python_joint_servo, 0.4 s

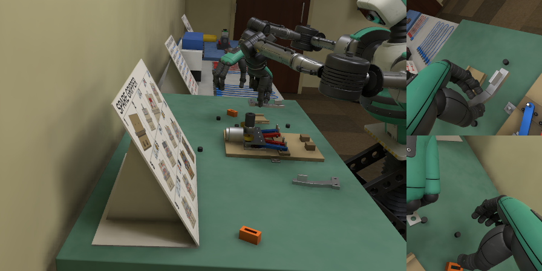R joints 107 57 -84 109 82 -65 23, 556 -152 128, 0 -1 -100, 86 51 -1, 67, tips 15 6 125, 21 88 126, 4 88 126, -12 88 122, -28 90 109. L joints 106 27 -88 90 124 -70 -55, 461 -46 104, 0 -2 -100, 40 92 -2, 13, tips 15 -31 124, 24 -60 125, 6 -60 125, -10 -42 56, -22 -41 51. Torso joints 179. Base. Camera 667 1232 446, -2 -94 -35, -100 0 5
right.servo_j([1.863, 0.999, -1.458, 1.894, 1.425, -1.143, 0.406])
right.gripper.move(0.067)
right.move_thumb(0.015, 0.006, 0.125)
right.move_index(0.021, 0.088, 0.126)
right.move_middle(0.004, 0.088, 0.126)
right.move_ring(-0.012, 0.088, 0.122)
right.move_little(-0.028, 0.090, 0.109)
left.servo_j([1.853, 0.465, -1.533, 1.564, 2.160, -1.226, -0.954])
left.gripper.move(0.013)
left.move_thumb(0.015, -0.031, 0.124)
left.move_index(0.024, -0.060, 0.125)
left.move_middle(0.006, -0.060, 0.125)
left.move_ring(-0.010, -0.042, 0.056)
left.move_little(-0.022, -0.041, 0.051)
torso.move(0.179)
base.move(0.000, 0.000, 0.000)

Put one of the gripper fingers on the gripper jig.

right.servo_j([1.861, 1.002, -1.458, 1.890, 1.427, -1.139, 0.400])
right.gripper.move(0.066)
right.move_thumb(0.015, 0.006, 0.124)
right.move_index(0.021, 0.087, 0.126)
right.move_middle(0.004, 0.087, 0.126)
left.servo_j([1.852, 0.457, -1.534, 1.556, 2.160, -1.227, -0.955])
left.gripper.move(0.000)
left.move_thumb(0.016, -0.042, 0.121)
left.move_index(0.023, -0.054, 0.123)
left.move_middle(0.006, -0.053, 0.122)
left.move_little(-0.022, -0.042, 0.051)
base.move(-0.058, 0.065, -0.001)
